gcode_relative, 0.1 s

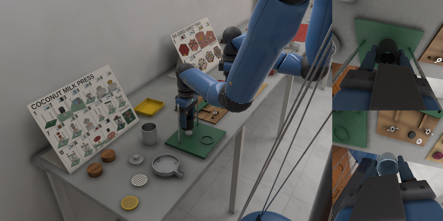R 380 -201 182, 0 0 -100, 41 -91 0, 51. L 470 -4 82, -2 2 -100, 1 -100 -2, 54. Base. Camera -89 854 788, 52 -67 -54, -81 -59 -6

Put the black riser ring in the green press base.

T1 G91 G1 X0.0 Y0.0 Z0.0 A0.0 B0.0 C0.0 S48.0
T2 G91 G1 X-2.1 Y0.0 Z-2.5 A-0.1 B-0.4 C0.0 S43.0
